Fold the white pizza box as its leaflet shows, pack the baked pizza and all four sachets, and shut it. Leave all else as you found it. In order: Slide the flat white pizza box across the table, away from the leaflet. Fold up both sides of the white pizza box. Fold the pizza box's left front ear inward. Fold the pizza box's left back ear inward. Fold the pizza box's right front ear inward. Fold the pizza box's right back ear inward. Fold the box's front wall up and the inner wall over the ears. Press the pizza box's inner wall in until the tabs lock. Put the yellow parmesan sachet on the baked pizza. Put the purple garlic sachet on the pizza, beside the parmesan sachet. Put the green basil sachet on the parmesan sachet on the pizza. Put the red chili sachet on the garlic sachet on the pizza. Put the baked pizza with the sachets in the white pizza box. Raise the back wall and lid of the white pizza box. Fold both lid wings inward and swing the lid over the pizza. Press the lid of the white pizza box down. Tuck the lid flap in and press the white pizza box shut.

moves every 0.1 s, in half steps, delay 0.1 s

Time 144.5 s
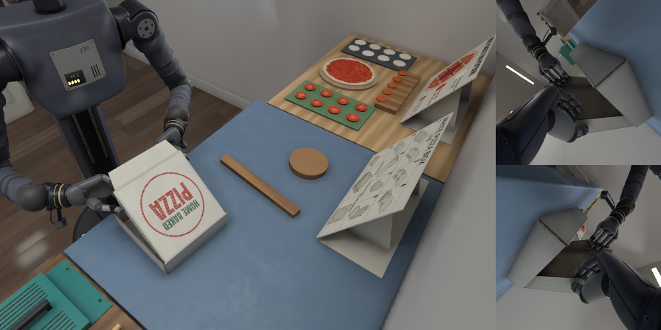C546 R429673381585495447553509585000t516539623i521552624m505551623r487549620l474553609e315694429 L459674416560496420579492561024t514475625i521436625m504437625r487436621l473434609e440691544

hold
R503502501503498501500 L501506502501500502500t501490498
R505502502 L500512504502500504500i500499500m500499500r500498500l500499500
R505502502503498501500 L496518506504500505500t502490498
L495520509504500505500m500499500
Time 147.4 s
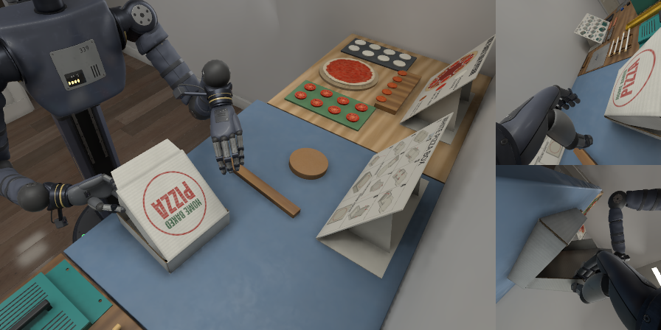C546 R429673382586496448552508585000t515539623i520551624m505551623r488550621l474552609e315694429 L491657406516596479488523597071t515496624i521410625m504410625r487409621l473410609e469675490

L492514431520468515500t500510500i500490500m500490500r500491500l499490496e519444445
L488516446514476511500t500510500i500492500m500489500r500490500e511458462
Rt507534482i499483491r501493496 L487520462509482509500i500493500l499493497e509470476
L488522468508486507500e507476481
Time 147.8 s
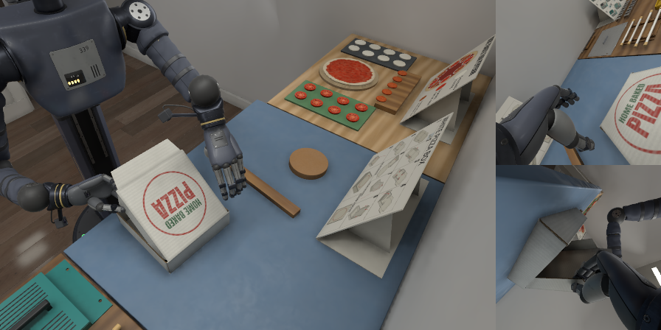C546 R429673382586496448552508585000t515539623i520551624m505551623r488550621l474552609e315694429 L489660392508600498463505593089t515505624i521401625m504401625r487401622l472402606e473662478

L487522471508490507500e506476484
L485522472505492506500e505478487
L483522473505490506500e505478487
L484522474506490508500e503476483
